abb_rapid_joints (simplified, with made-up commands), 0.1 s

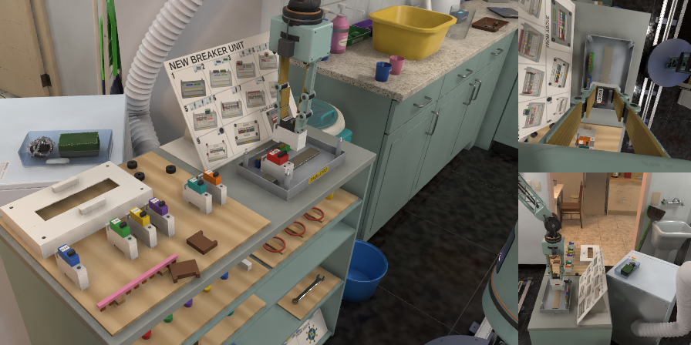R joints -16 30 114 0 36 106, 678 186 999, 0 0 -100, -100 0 0, 43. Torso joints 126. Base. Camera 85 1038 1511, 52 -65 -55, -75 -65 6
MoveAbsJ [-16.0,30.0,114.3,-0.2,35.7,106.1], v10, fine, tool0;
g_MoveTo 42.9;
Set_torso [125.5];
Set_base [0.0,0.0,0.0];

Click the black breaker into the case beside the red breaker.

MoveAbsJ [-16.1,30.5,114.4,-0.1,35.1,106.1], v20, fine, tool0;
g_MoveTo 31.1;
Set_base [0.0,-0.2,0.0];
